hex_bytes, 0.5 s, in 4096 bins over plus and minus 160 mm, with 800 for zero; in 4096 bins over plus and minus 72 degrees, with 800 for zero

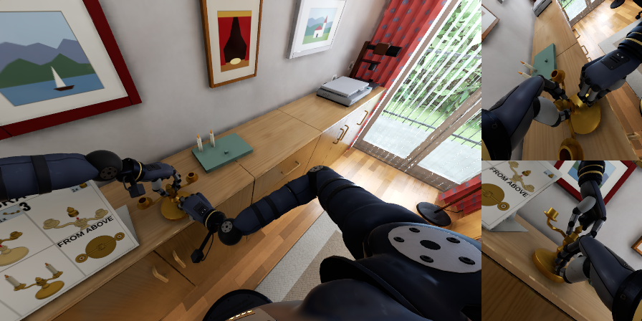R -195 552 293, -53 76 39, -61 -65 45, 2, tips 14 39 123, 23 56 125, 7 56 125, -10 40 66, -21 39 60. L -237 474 324, -1 100 0, -64 -1 -77, 18, tips 16 -29 124, 24 -62 124, 6 -63 125, -10 -43 56, -22 -42 51. Base. Camera 591, 1 71 71, 100 -2 0

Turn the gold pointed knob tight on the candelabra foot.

800800800800800800CAE80C80A8088008008008008008008008008008008008007FE80B8038037F9BDBF647F180F8028008008008037ED801800800800800800800800800800
